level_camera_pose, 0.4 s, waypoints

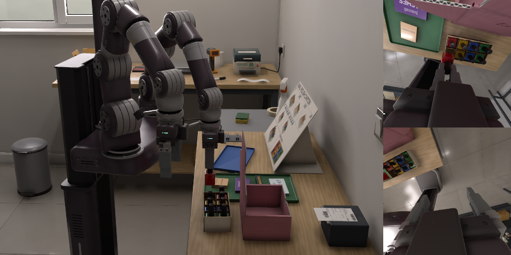R -58 531 1171, 0 100 0, -21 0 -98, 94. L 55 656 1455, 0 100 2, -2 2 -100, 16. Base. Camera 821, 0 34 94, 100 1 0
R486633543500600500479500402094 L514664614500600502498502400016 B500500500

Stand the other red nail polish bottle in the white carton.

L513670611500600501499501400000
